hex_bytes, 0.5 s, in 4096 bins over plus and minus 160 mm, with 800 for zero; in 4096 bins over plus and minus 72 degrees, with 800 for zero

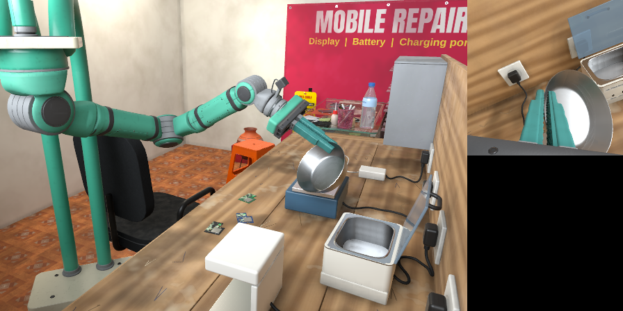R 258 276 912, 76 48 -44, -64 44 -63, 6. Camera 487, 0 32 95, 100 0 0

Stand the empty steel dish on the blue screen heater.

4BC65C7308B072C47AFFF
